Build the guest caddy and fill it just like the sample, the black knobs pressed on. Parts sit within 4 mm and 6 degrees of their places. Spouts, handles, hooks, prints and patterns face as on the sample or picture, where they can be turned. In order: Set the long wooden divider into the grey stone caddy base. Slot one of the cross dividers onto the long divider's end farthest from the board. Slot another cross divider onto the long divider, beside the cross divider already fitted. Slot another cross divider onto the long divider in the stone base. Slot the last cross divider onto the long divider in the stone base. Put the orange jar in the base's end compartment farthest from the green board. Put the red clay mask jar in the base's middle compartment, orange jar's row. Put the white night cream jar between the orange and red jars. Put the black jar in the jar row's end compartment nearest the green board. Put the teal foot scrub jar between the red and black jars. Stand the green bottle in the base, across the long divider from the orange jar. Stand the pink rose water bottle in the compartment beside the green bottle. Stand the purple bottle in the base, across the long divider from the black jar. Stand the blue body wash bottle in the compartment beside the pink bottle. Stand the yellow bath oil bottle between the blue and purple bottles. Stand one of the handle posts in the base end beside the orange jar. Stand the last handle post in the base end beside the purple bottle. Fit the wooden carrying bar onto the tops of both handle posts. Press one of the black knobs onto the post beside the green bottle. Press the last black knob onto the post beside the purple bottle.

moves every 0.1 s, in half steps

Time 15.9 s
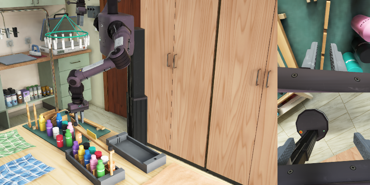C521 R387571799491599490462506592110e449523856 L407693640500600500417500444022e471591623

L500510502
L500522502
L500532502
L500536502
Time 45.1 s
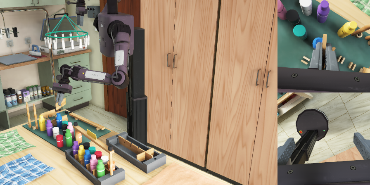C521 R387571799491599490462506592110e449523856 L375671655479584450405493529005e468630652

L583498432490514509500
L583504432487514507500
L583506432487512507500
L581506432489510505500
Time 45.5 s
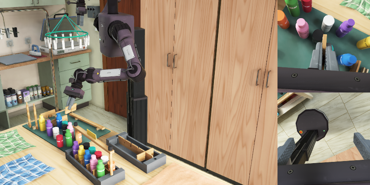C521 R387571799491599490462506592110e449523856 L393672639469578445408491539005e491616641

L583506434488510501500e575412468
L584506435487510499500
L575504444489508498500
L564504450491506498500e517404467
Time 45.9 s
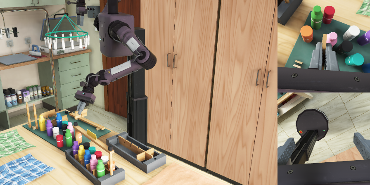C521 R387571799491599490462506592110e449523856 L409673626465573442412494546005e505595634

L559504455493506496500e503412470
L553504461495504495500e514442491
L550506466497504495500e539480520
L552504465495504495500e561500541
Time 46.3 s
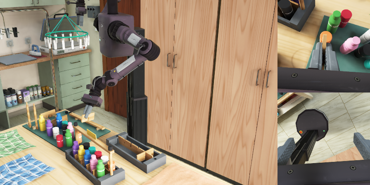C521 R387571798491599490462506592110e449523856 L420674617465572441414499550005e509583633

L555502461495504495500e577524568
L561502455496504493500e589544599
L565504452498506492500e581546611
L572506448500508492500e565540612
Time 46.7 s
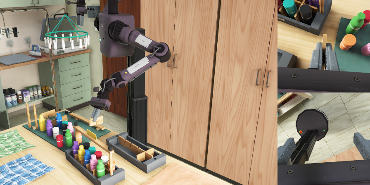C521 R387571799491599490462506592110e449523856 L433675607466573441416505554005e527590652

L581508440500508490500e545532598
L584508437502510491500e527520574
L584510437506510490500e515520554
L585510439508510490500e504530544
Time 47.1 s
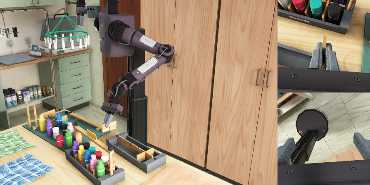C521 R387571799491599490462506592110e449523856 L452678593468577445421509560005e534596670

L585508439510512491500e495536530
L585508439511512493500e487536513
L583510440513512495500e478536495
L581512440514514497500e472534478
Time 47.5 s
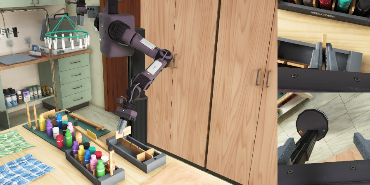C521 R387571799491599490462506592110e449523856 L470680579466583456427507568005e532604673

L579512441514514497500e468528460
L570512449512514497500e472508449
L560514457510512500500e481486443
L541518472506506501500e487484454
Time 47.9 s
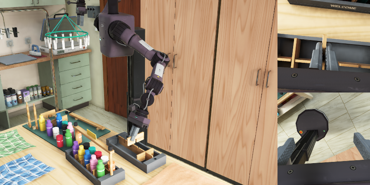C521 R387571798491599490462506592110e448523856 L485683568462586466434500575005e526605663

L524518486504502499500e490494474
L512510497
hold
hold
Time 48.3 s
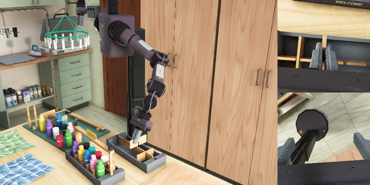C521 R387571799491599490462506592110e449523856 L487685567462587467435500576005e525605660

hold
L500500500500502500500
hold
L499502502
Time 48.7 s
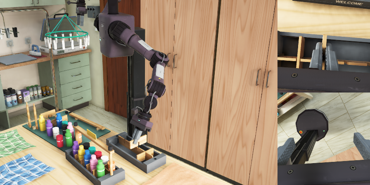C521 R387571798491599490462506592110e449523856 L487686566462587468435500576005e524605659

L499510502
L499520502
L498524500
L500526500
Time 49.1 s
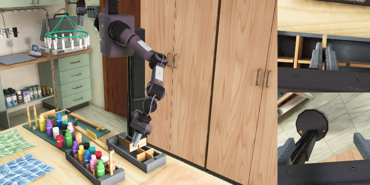C521 R387571799491599490462506592110e449523856 L487691566462587468435500576005e523606658

L500526502
L499526502
L500524502
L500522502
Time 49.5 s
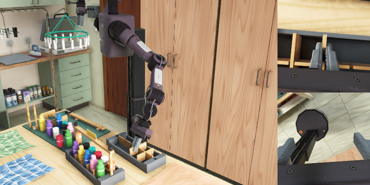C521 R387571799491599490462506592110e449523856 L487697566462587468435500576005e521607657

L500520502
L500516502
hold
hold
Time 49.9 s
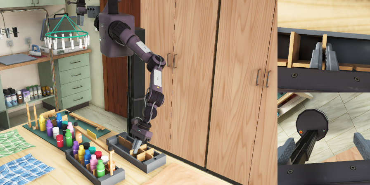C521 R387571799491599490462506592110e449523856 L487699566462587468435500576005e520608656

hold
L499502502500500500515
hold
hold
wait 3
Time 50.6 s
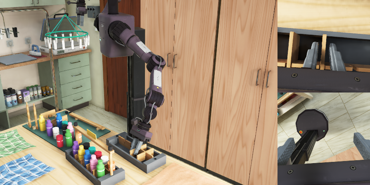C521 R387571798491599490462506592110e449523856 L486700566462587468435500576020e520609656

hold
hold
hold
hold
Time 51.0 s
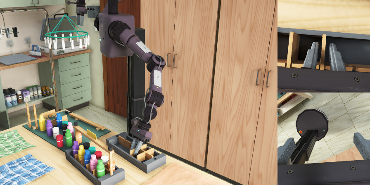C521 R387571799491599490462506592110e449523856 L486700566462587468435500576020e520609656

L499498504
hold
L499498504
hold
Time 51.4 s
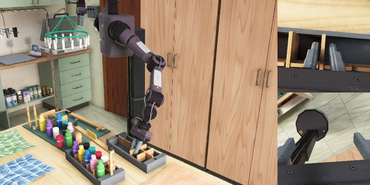C521 R387571798491599490462506592110e449523856 L486700567462587468435500576020e520609657

hold
hold
hold
hold
hold
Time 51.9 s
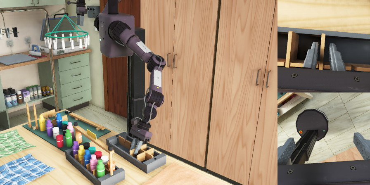C521 R387571799491599490462506592110e449523856 L486700567462587468435500576020e520609657

L500484502
L499470502
L495456505e512492509
L488448511e516492515
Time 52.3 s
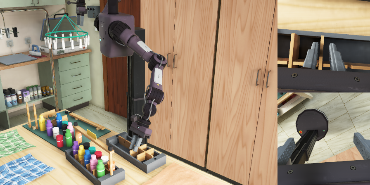C521 R387571798491599490462506592110e449523856 L486694567462587468435500576020e522607658

L466452530502500500500e519498528
L442462550
L426474560501498498500
L419484566
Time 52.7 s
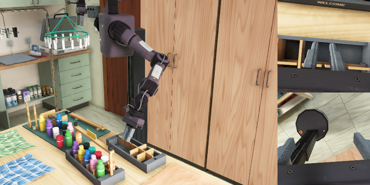C521 R387571799491599490462506592110e449523856 L475686576463588468435500576020e526608666

L415490569501498498500
L417492568501498498500e494522526
L417492568502498500500e490524521
L417492568502498500500e489520513
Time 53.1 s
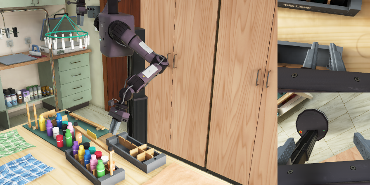C521 R387571799491599490462506592110e449523856 L456684591465589469434500575020e525612672

L417492568503498497500e487520505
L417490566e482520500
L417492566502498500500e479522497
L417492568502498500500e475522491
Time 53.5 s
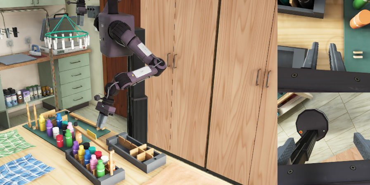C521 R387571799491599490462506592110e448523856 L438682606467590470432500574020e522617672

L417492568501498498500e468526487
L419492568501498498500e460530485
L419492568e454532486
L419492568504500499500e443536486
